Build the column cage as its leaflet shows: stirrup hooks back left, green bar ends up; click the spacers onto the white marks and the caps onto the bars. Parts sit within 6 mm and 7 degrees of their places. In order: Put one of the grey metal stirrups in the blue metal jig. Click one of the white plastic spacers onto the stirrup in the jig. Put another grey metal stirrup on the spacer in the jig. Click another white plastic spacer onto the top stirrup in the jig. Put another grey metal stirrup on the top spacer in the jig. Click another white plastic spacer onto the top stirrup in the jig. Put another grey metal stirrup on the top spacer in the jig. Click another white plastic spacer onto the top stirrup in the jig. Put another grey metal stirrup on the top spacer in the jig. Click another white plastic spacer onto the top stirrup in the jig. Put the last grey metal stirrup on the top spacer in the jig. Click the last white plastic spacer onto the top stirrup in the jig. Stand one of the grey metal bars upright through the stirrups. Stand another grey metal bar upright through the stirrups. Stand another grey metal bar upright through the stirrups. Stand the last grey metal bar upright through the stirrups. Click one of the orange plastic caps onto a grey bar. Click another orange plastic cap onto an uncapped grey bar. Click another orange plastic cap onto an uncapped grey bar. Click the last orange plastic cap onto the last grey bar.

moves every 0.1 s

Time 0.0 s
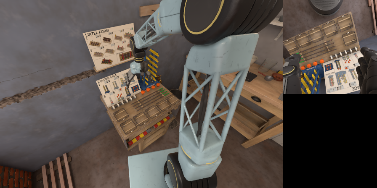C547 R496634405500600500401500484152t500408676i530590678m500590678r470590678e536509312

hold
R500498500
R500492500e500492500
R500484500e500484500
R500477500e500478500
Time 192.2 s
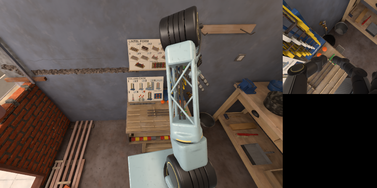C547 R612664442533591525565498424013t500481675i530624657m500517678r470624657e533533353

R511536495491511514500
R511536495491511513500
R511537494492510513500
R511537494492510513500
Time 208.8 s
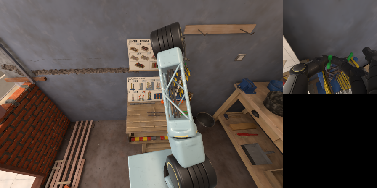C547 R591650501534551579592498462003t500486675i530594676m500512677r470594676e525546363

hold
hold
hold
R499507500500500499500
R497515501
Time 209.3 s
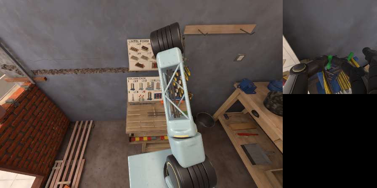C547 R591651501534550579592498462003t500486675i530594676m500512677r470594676e524547364

R496520502499500499500
R497518502499500499500t500522489m500463477
R498512500t500508497m500486494
Rt500499500m500499500
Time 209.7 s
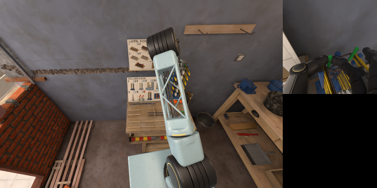C547 R590658501535551579592496462003t500485675i530594676m500512677r470594676e522551367

Rm500501500
hold
Rt500500499m500500499
Rt500497499m500502499
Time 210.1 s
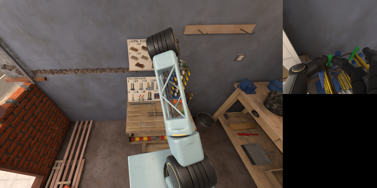C547 R589658501535551579592496462008t500484675i530594676m500515678r470594676e522552367

R500500500t500494500i500510495m500505500r500510495
Rt500493501i500519489m500506500r500519489
Rt500496501i500520488m500504501r500520488
Ri500519487r500519487
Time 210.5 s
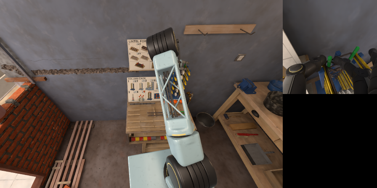C547 R590659501535551579592496462018t500478675i530607670m500519678r470607670e522552367

Ri500513491r500513490
Ri500508494
Ri500504497r500505496
Ri500501499
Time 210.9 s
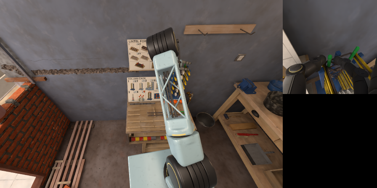C547 R589659501535551579592496462019t500478675i530623659m500520678r470623658e522552367

Ri500502498
hold
Ri500503497
R497492493e493494494
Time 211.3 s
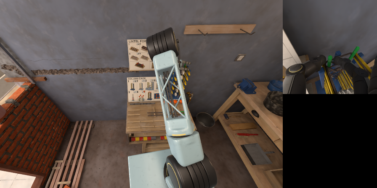C547 R589659501535551579592496462019t500478675i530622659m500520678r470624657e522552367

R494481484i500503497m500499500
R494477473498502500500t500503501m500497500
R500482464496505502500t500503499i500502498m500493498r500499501
R506491457493508503500t500500501i500503497m500499500r500501500
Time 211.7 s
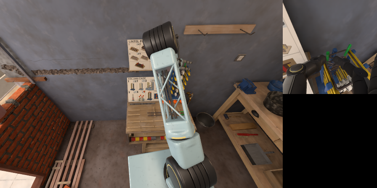C547 R588651492536553577591496459015t500479676i530622660m500517678r470624657e518543360

R510496451491510505500t500501500i500503497m500499500
R512497446490511505500t500506498i500501499m500492497r500497503
R513497444489512506500t500501500i500505496m500501500r500499500
R512498445488512506500m500502501
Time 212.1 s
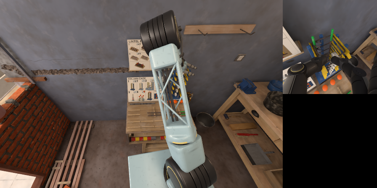C547 R592650470542565564585497447007t500482675i530621660m500513676r470622659e515534349

R513498446487512507500i500504496r500503497
R515504449487512508500i500501499r500503497
R517510454486513510500r500503497e517488490
R517519464487513511500r500503497e525495501
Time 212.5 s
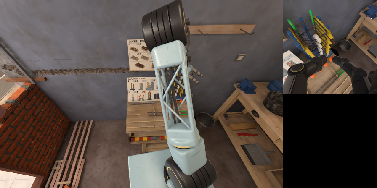C547 R598652449543579544575496434013t500481676i530625657m500517678r470620661e518527341

R517526475487512512500r500503497e531501511
R516532484488511513500r500503497e533509520
R516535490489511514500
R516536492490511514500r500503497
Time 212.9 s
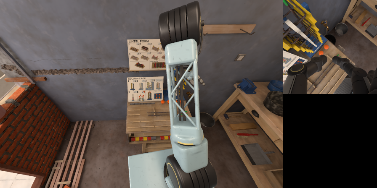C547 R604664440534591524564496423013t500480676i530625657m500517678r470618663e531529348

R516536492491510514500r500503497
R516536493491510513500
R516536492492510513500
R516536492492510513500r500506495
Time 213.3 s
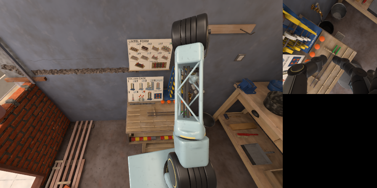C547 R609678437521597509554497416013t500480676i530625657m500517678r470616665e544539359

R516536492492511513500r500506495
R517536492493511513500
R516537492493510513500r500505496
R517537491493510513500r500505496
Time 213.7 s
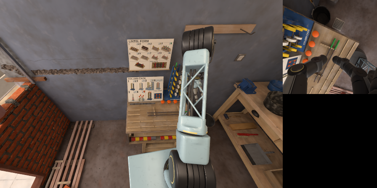C547 R617695433501600495539495408013t500480676i530625657m500517678r470619662e559551368

R516537491493511513500r500505496
R516537491494511513500r500504496
R516537491494510514500
R517537491494510515500r500503497
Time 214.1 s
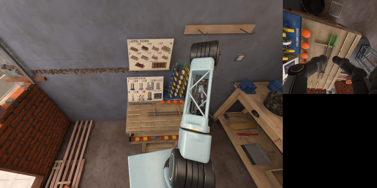C547 R623710429481597487526492404013t500480676i530625657m500517678r470621660e575567375

R517537491494511515500r500505496
R516541492494510514500
R513546492495510514500r500503497
R509552496496508512500
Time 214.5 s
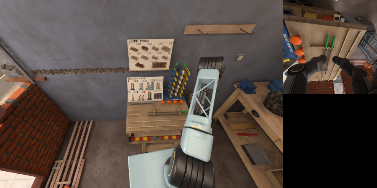C547 R628724426462591482515487402013t500480676i530625657m500517678r470625657e593588378

R504555500498505508500
R498550502500502504500
R495540504
R497524503
